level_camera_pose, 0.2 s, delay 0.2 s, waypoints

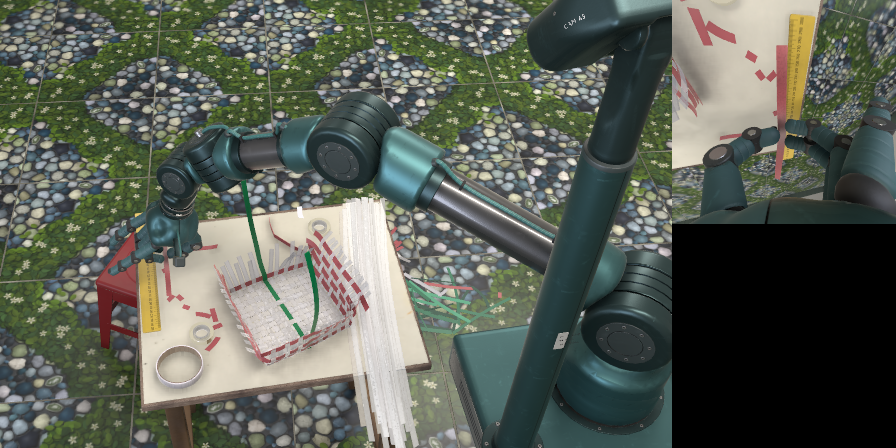R -298 1258 1098, -27 96 7, -94 -24 -26, 5, tips 0 -14 129, 35 96 135, 12 9 131, -12 8 131, -35 91 138. Camera 1339, 1 73 69, 100 -2 0
R425814524473596507406476474005t500500500i500500500m500500500r500500500l500500500

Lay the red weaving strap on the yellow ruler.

R414826529472596508406475476000t500503498m500498499r500498499l500501500
